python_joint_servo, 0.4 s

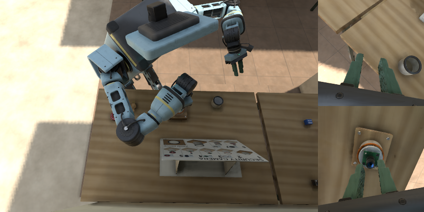R joints 124 31 -81 120 -80 98 -156, 395 -92 120, 0 0 -100, -92 39 0, 24. L joints 106 68 -63 133 -116 76 51, 508 264 156, 66 -16 -73, -23 -97 0, 28. Torso joints 380. Base. Camera 584 -484 1016, -27 31 -91, 72 69 2
right.servo_j([2.160, 0.535, -1.407, 2.099, -1.402, 1.709, -2.727])
right.gripper.move(0.024)
left.servo_j([1.850, 1.195, -1.100, 2.323, -2.027, 1.333, 0.887])
left.gripper.move(0.028)
torso.move(0.380)
base.move(0.000, 0.000, 0.000)

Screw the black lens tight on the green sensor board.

right.servo_j([2.147, 0.545, -1.441, 2.112, -1.432, 1.671, -2.729])
left.servo_j([1.853, 1.195, -1.098, 2.323, -2.024, 1.335, 0.887])
torso.move(0.379)
